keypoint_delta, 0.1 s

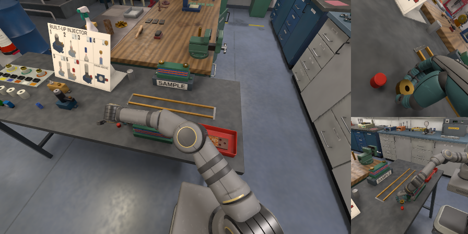R -253 622 459, 0 100 0, -8 0 100, 26, tips 13 20 104, 18 58 105, 3 58 105. Base. Head 13 52. Camera 647, 0 79 61, 100 0 0

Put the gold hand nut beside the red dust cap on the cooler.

R501458500503500515497500485t500508498i499495499m501497499 B500500500 E501500
